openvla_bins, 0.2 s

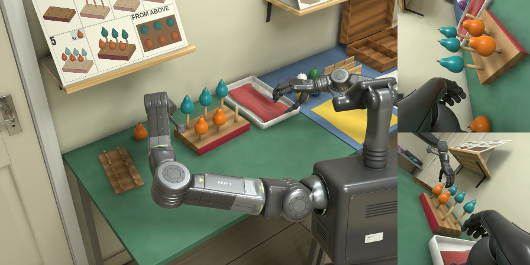R 323 -109 1723, -58 62 53, -82 -45 -36, 62, tips 15 8 124, 21 85 125, 4 85 125, -13 86 121, -27 88 109. L -139 -39 1578, -43 47 77, -57 52 -63, 62, tips 15 -8 124, 21 -86 125, 4 -85 125, -13 -86 122, -28 -88 109. Base. Camera 1083, 0 -78 -62

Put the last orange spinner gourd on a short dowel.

128 128 128 128 128 128 166 128 128 128 128 128 128 128 128 128 128 128 128 128 128 128 115 132 144 126 126 126 166 128 128 128 128 128 128 128 128 128 128 128 128 128 128 128 128 128 128
